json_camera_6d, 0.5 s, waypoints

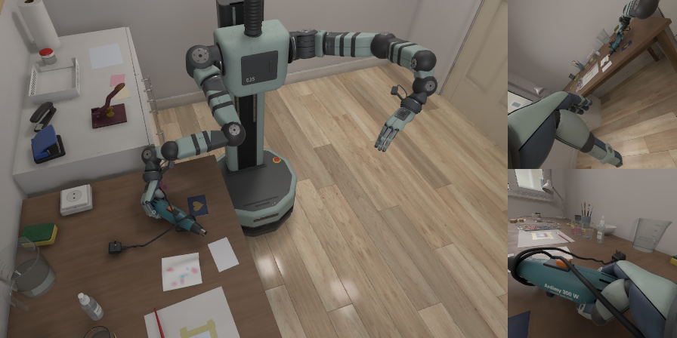R -306 150 1211, 53 81 24, -58 55 -60, 21, tips 12 17 102, 18 54 105, 7 47 103, -10 46 100. L 432 -93 1174, -11 76 64, 71 -39 59, 81, tips 13 11 103, 18 -89 104, 3 -90 105, -11 -90 102. Camera 1025, 0 -67 -74
{"right": {"position": [-0.306, 0.150, 1.211], "rotation": [0.622, -0.183, -0.761, -0.576, 0.551, -0.604], "gripper": 0.021, "thumb": [0.012, 0.017, 0.102], "index": [0.018, 0.054, 0.105], "middle": [0.007, 0.047, 0.103], "ring": [-0.010, 0.046, 0.100]}, "left": {"position": [0.432, -0.093, 1.174], "rotation": [-0.693, -0.520, 0.500, 0.712, -0.386, 0.586], "gripper": 0.081, "thumb": [0.013, 0.011, 0.103], "index": [0.018, -0.089, 0.104], "middle": [0.003, -0.090, 0.105], "ring": [-0.011, -0.090, 0.102]}}

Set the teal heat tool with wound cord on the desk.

{"right": {"position": [-0.305, 0.155, 1.216], "rotation": [0.659, -0.131, -0.741, -0.572, 0.552, -0.606], "gripper": 0.007, "thumb": [0.022, 0.073, 0.065], "index": [0.017, 0.024, 0.087], "middle": [0.004, 0.037, 0.096], "ring": [-0.009, 0.043, 0.098]}, "left": {"position": [0.432, -0.094, 1.174], "rotation": [-0.693, -0.519, 0.500, 0.712, -0.385, 0.586], "gripper": 0.081, "thumb": [0.013, 0.011, 0.104], "index": [0.018, -0.089, 0.104], "middle": [0.003, -0.089, 0.105], "ring": [-0.011, -0.090, 0.102]}}
